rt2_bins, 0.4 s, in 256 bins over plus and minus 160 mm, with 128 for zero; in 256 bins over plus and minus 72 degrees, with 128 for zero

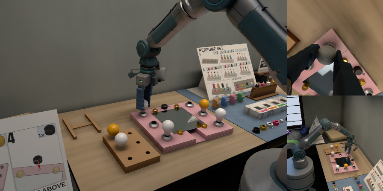R 640 161 77, -1 1 -100, 60 -80 -1, 41. Base. Camera -195 572 514, 83 -40 -39, -42 -91 4

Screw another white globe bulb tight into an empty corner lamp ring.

0 129 127 128 128 128 128 101 128 128 128
